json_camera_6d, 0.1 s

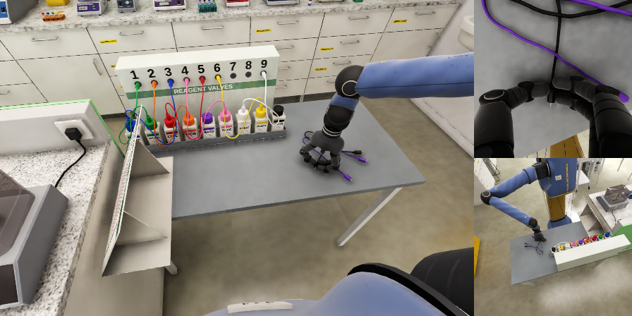R 315 28 890, 0 64 77, 87 37 -32, 6, tips 0 -17 158, 15 9 160, -15 14 160. Base. Camera 1506, 0 -64 -77
{"arm": {"position": [0.315, 0.028, 0.890], "rotation": [0.489, -0.671, 0.557, 0.872, 0.373, -0.316], "gripper": 0.006, "thumb": [0.000, -0.017, 0.158], "index": [0.015, 0.009, 0.160], "middle": [-0.015, 0.014, 0.160]}, "base": [0.000, 0.000, 0.000]}

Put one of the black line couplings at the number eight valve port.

{"arm": {"position": [0.315, 0.027, 0.889], "rotation": [0.489, -0.671, 0.557, 0.872, 0.373, -0.316], "gripper": 0.000, "thumb": [0.000, -0.006, 0.152], "index": [0.015, 0.000, 0.154], "middle": [-0.015, 0.004, 0.155]}, "base": [0.000, 0.000, 0.000]}
